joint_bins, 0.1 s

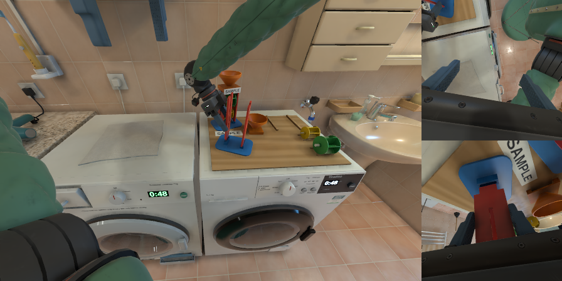R joints 137 -8 -126 98 -48 88 -15, 608 147 956, 1 -58 -82, 100 1 0, 59. L joints 140 59 -80 130 -34 109 -5, 344 233 1241, 0 0 -100, -100 -1 0, 110. Torso joints 472. Head 21 37. Camera 139 37 1244, 74 28 -61, 36 -93 0

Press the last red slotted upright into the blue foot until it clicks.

128 128 128 128 128 128 128 114 128 128 128 128 128 128 128 255 128 128 128
